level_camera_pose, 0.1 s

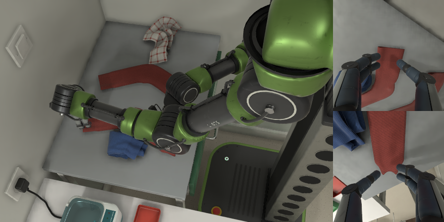R -61 1084 540, 0 100 0, 66 0 76, 35, tips 0 -26 145, 12 26 147, -12 25 146. L -362 1085 641, 0 100 0, -16 0 99, 35, tips 0 27 145, 12 -25 146, -12 -25 146. Base. Camera 1277, -6 85 52, 100 7 0
R485771385500600500566500576035t500500500i500500500m500500500 L410771410500600500484500599035t500500500i500500500m500500500 B500500500

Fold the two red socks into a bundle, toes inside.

R485775385501600501566499576035t500499500i500501499 L410775411500600499484501599035
